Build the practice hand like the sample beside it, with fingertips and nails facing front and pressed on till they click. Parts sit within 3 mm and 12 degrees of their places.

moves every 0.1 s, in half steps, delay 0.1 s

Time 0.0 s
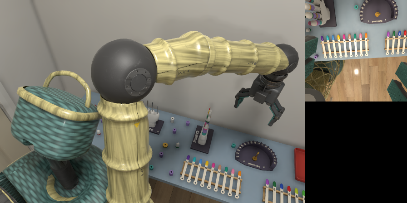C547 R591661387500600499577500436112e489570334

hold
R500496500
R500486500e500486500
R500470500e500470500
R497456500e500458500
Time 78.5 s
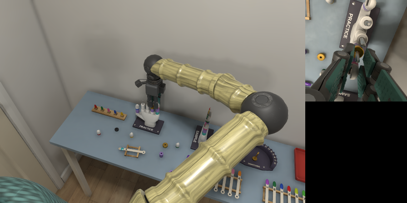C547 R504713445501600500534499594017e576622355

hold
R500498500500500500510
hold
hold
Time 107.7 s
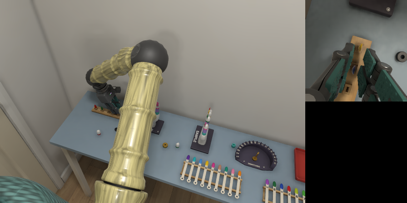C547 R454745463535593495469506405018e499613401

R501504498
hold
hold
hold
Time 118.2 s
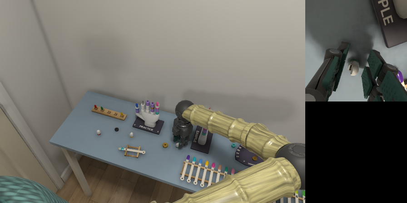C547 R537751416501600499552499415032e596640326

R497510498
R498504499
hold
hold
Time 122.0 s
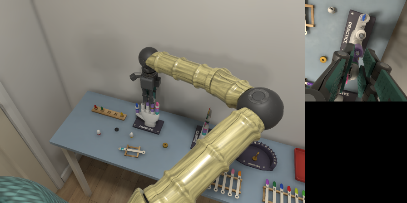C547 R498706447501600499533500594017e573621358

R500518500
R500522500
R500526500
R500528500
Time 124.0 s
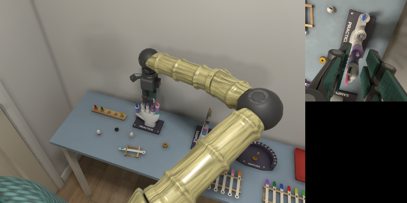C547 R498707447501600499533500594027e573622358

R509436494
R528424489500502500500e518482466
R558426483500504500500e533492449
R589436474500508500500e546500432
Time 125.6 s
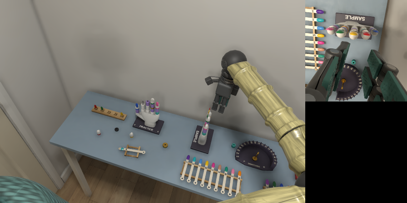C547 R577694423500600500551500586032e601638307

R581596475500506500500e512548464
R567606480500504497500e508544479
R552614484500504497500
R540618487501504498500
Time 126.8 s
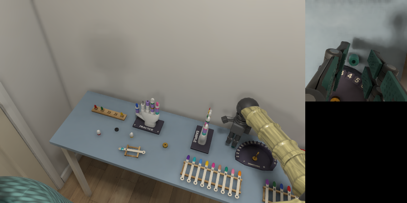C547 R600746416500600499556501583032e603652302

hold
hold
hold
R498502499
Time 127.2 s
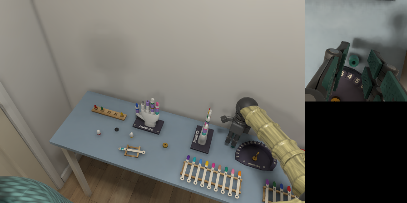C547 R599745417500600500556500583032e603651302

hold
hold
hold
R501514498
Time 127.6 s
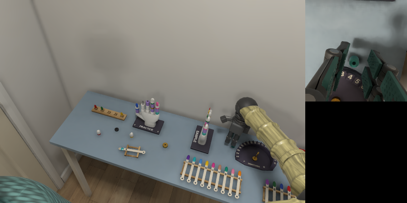C547 R599745416500600499556500583032e603652302

R501526498
R501534498
R503532500
R503524500
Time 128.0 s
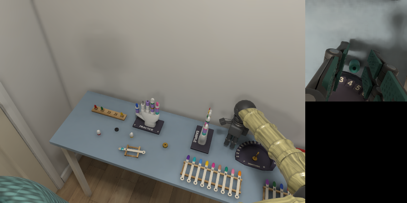C547 R599750416500600499556501583032e603652303

R500514500500502500482
R498506499
R497500500
hold
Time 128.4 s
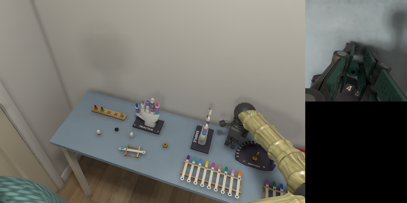C547 R599753416500600499556501583017e603652305

hold
R496468499501498498495
R496436499
R492402501500500500500
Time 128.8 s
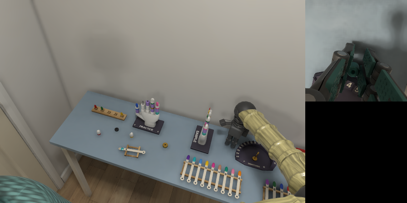C547 R599749416501600500556500583017e603652303

R486384502e503496480
R478374506e502496484
R470370507497498500500e499484494
R458370513e497474508
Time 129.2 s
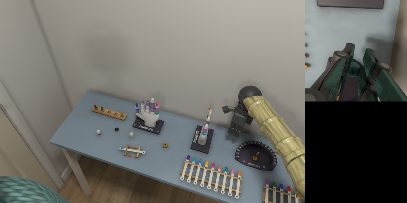C547 R597725417500600500556500583017e604651298

R448376516498496499500
R433384520498496499500
R420392523500494500500
R410404528500494500500
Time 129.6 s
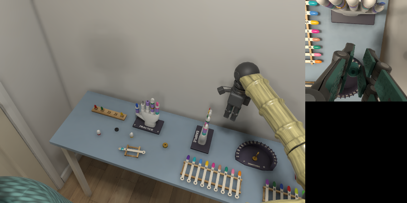C547 R586699421501600500554500584017e603644301

R399418529499494502500
R389434535499494502500
R383450537499492502500e477458558
R380466538500492500500e473462563
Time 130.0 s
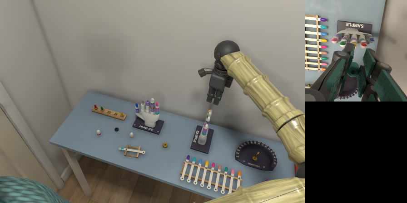C547 R563682427501600500549500587017e599632312

R380482538500492500500e469462565
R381494539500492503500e464462568
R384508538500492503500e460466575
R379518539500492503500e456470577
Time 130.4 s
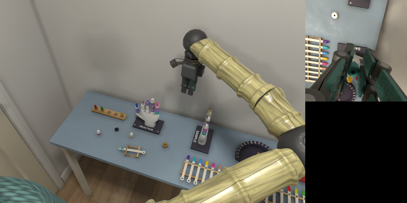C547 R537679436501600499544500590017e591623327

R371522539502490501500e450472580
R373532537502490501500e448478581
R379540535502492501500e446486582
R385554534502494501500e442494584
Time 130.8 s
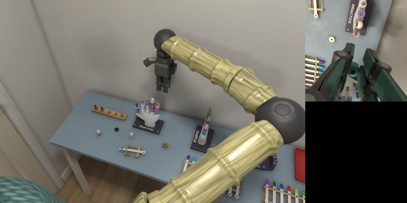C547 R510684444501600499538500593017e581617344

R392564534502494501500e443502580
R410568528502494501500e451512569
R433568520502494501500e462518554
R463558510e478518533
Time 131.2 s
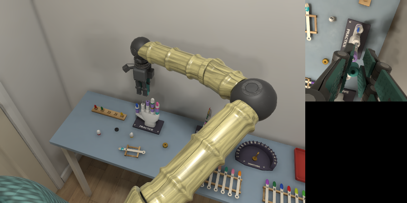C547 R489698450501600500534500594017e568616361

R486542505e492518517
R499522502
hold
hold
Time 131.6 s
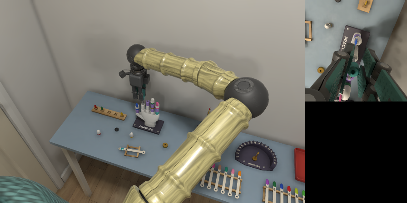C547 R486706452501600500533500594017e566620366

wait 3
R501500498
R503500500
hold
R500498500
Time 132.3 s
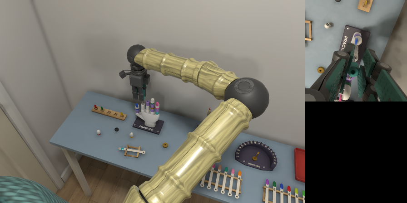C547 R487706451501600500533500594017e566620366

hold
R498500499
R498506499
R498514499
R498524499
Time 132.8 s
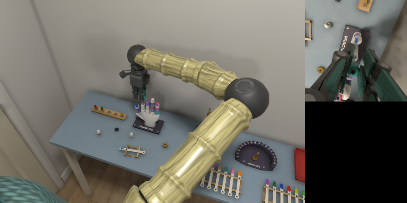C547 R487706451501600500533500594017e566620366

R498528499
R500526500
R500520500
R500516500
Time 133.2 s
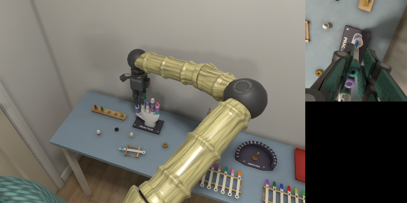C547 R487711451501600500533500594017e566621367

R500514500
hold
hold
hold
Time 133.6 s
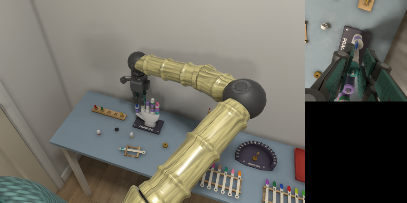C547 R487714451501600500533500594017e565622367

R500500500500500500510
R500500500498500499509
hold
R498498499500500500500
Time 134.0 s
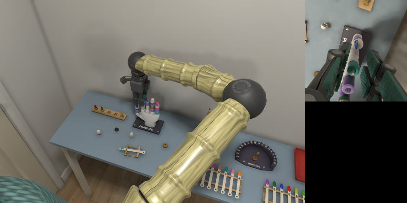C547 R487714451501600500533500594026e565622368

R498484499e505504496
R498462499500504500500
R496450492500524500500
R490452480500552500500
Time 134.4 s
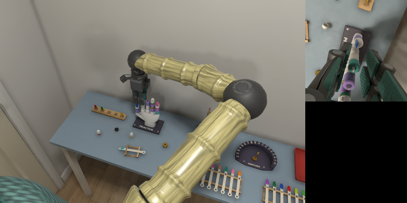C547 R487711451501600500534500594026e566622367

R484466471500574500506e499468484
R484480468500586500500e500474487
R485498469500590500500e498478489
R485508469500590500500e496480492
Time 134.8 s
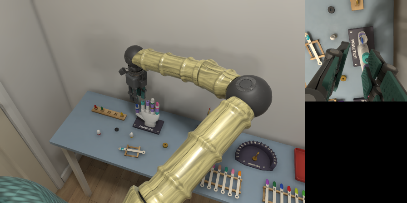C547 R484703446501600500574499567032e566615364

R485518466499592502500e496484495
R484528468499592502500e494486498
R485544469500588500500e491492506
R484564468498586499500e489500512
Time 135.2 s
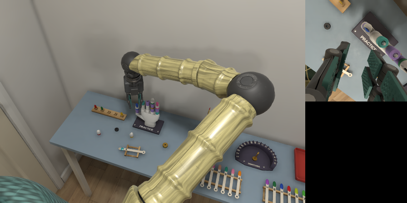C547 R481707439500600500600500506032e565611362

R486582472500578500500e486508519
R488600476500566500500e488522526
R493602482500548500500e487530530
R496594489499530502500e487534530
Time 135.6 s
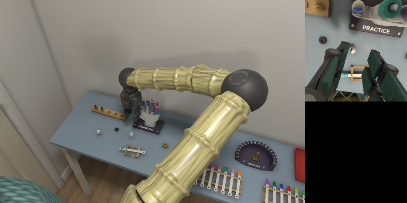C547 R478724433501600500587499451032e562613366

R496576495500514500500e492530524
R498552499502506501500
R500528497
R500510500
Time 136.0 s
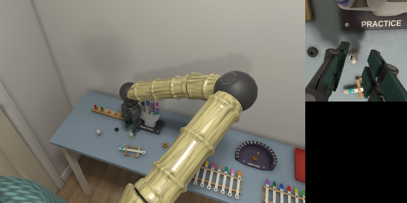C547 R478741432501600500579499438032e560619372

hold
hold
R498498499
hold
hold
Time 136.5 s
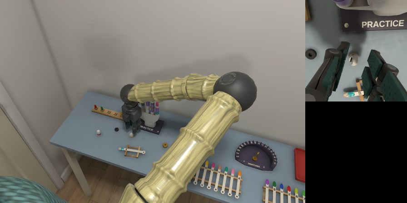C547 R478742432500600500579500438032e560620372

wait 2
R498516499500496500500
R497534500500494500500
R497542500
R500540500e495524514
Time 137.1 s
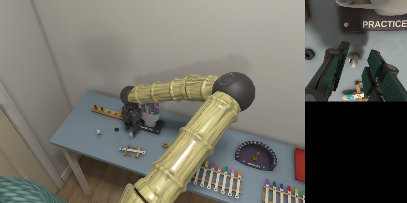C547 R478746432500600500580500440032e559621374

R501530498e498520509
R500520500500500500477e498512506
R499510502e496506505
R498504499e498504503
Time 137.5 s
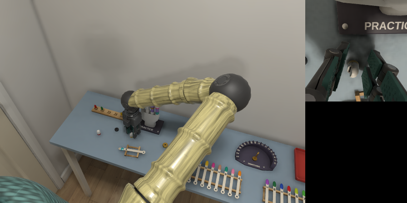C547 R478752432500600500580499441032e558625376

R498500499
hold
hold
hold
R500500500
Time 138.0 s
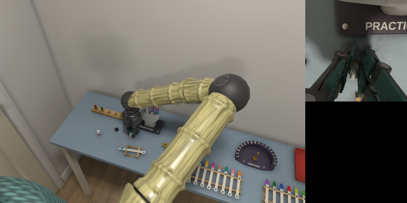C547 R478753432500600500580499441017e558625376

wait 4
R500502500
hold
hold
R500476500
R502446501501498498500e509472482
R500410503500494500500e515460469
R500390503500488500500e517454463
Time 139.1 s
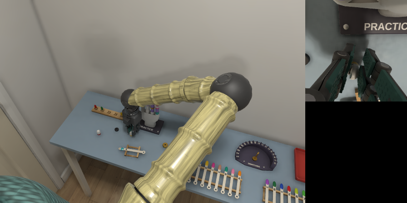C547 R478748432501600500581500441017e559622374

R502378507500478500500e519450457
R508380509498466499500e518456459
R512384514498450499500e517468463
R514392521498436499500e515476469
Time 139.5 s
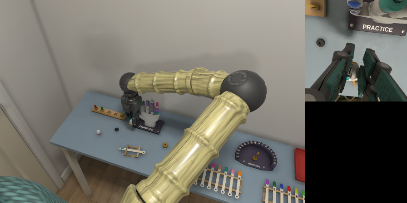C547 R479723433501600500589500455017e563613365

R519408524498424499500e515488476
R521426528498416499500e513496482
R521444528500410500500e513508490
R523460530500408500500e512514494
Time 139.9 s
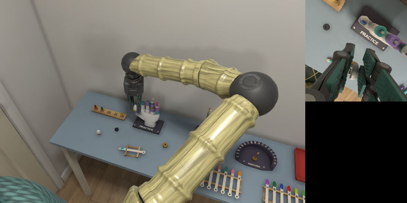C547 R483703438501600500600499507017e566609360

R524474528500408500500e510518500
R521484528500408500500e508520503
R521496526501412498500e506522505
R521504526501418498500e505522506
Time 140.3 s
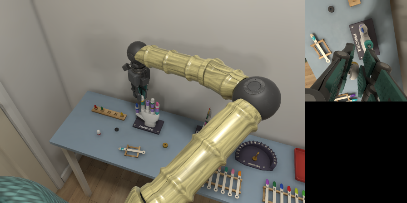C547 R488697444500600499573500568017e569613359

R519510522500432500500e505522506
R512516514500448500500e505520506
R506524509501470498500
R500526503
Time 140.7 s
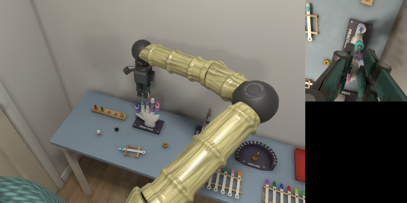C547 R492699449501600499531501595017e570618361

R498518499500498500500
hold
hold
hold
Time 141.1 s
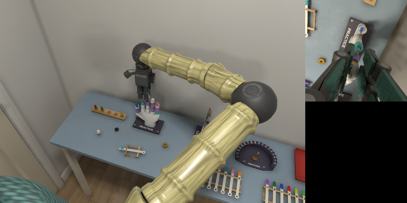C547 R492702449501600499526500597017e570619361

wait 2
R499502502500502500500
R499506502500506500500
R499510502500508500500
R500510500500506500500
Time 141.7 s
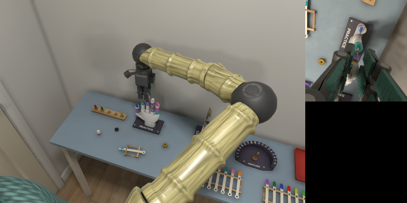C547 R492703449501600499528500596017e569619362

R500510500
R498512499
R500512500
R500514500
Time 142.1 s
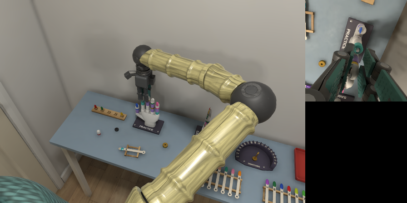C547 R492705449501600499531500595017e569620362

R500516500
R500520500
R500524500e504516501
R500524500
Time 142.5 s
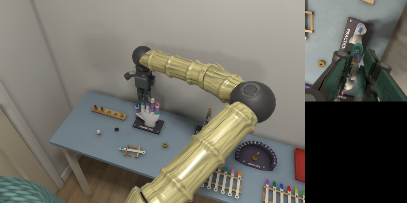C547 R492706449501600499531500595017e569620363

R500524500
hold
R500522500500500503500
R500518500
R500512500
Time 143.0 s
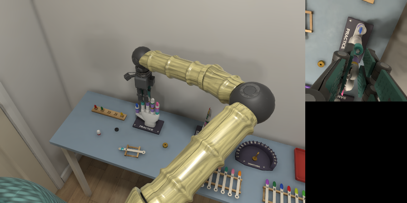C547 R492707449502600500531500595017e569621363

R500508500
R500502500
R500500500
hold
